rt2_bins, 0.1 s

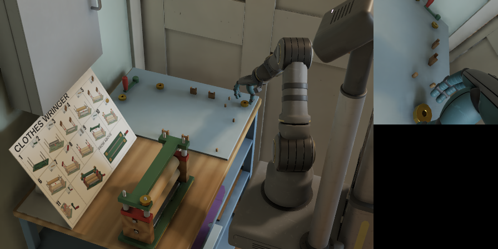R 314 -408 44, 0 0 -100, 93 -36 0, 42, tips 12 12 104, 17 67 106, 3 66 106. Base. Camera -86 1102 1249, 29 -70 -65, -93 -38 -1

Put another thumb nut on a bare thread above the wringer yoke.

0 128 128 126 128 128 128 136 128 130 128 128 127 128 128 127 128 128 128 128
